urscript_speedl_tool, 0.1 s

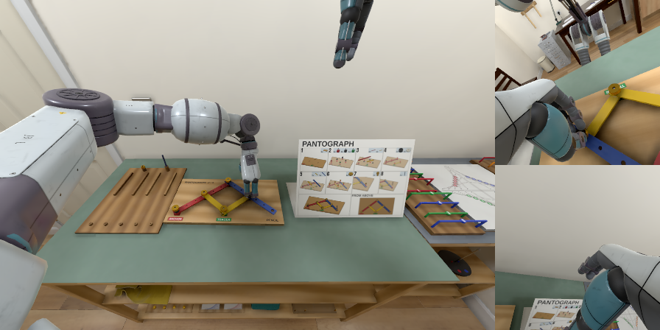R 208 41 433, 0 100 0, 45 0 89, 119, tips 21 -14 152, 30 130 154, 6 130 155. L 5 504 455, 1 100 2, -24 -2 97, 3, tips 25 -49 150, 33 -72 152, 9 -74 154. Base. Camera 570, 0 63 77, 100 0 0

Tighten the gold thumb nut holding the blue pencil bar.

speedl(in_tool([0.000, 0.000, 0.000, 0.00, 0.00, 0.00]), a=5) # right
rq_move(0) # right
set_thumb([0.000, 0.000, 0.000]) # right
set_index([0.000, 0.000, 0.000]) # right
set_middle([0.000, 0.000, 0.000]) # right
speedl(in_tool([-0.006, 0.001, 0.000, 0.02, -0.08, 0.89]), a=5) # left
rq_move(255) # left
set_thumb([0.000, 0.000, 0.000]) # left
set_index([0.000, 0.000, 0.000]) # left
set_middle([0.000, 0.000, 0.000]) # left
set_base([0.000, 0.000, 0.00])
